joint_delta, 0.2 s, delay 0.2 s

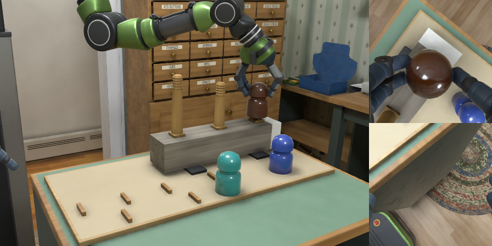R joints -11 4 91 48 -98 39, 515 -6 83, 39 43 -81, 80 -60 7, 126, tips 0 -75 146, 12 74 147, -12 74 147. L joints 41 23 84 -10 -65 165, 496 665 180, -18 28 -94, 84 54 0, 45, tips 0 31 145, 12 -30 146, -12 -32 147. Torso joints 770. Base. Camera 1310 -27 433, -83 47 -32, 49 87 2

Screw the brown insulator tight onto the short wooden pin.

R501500499500500499500 L508489517547506431484t500487497i500512497m500513497 B500500500
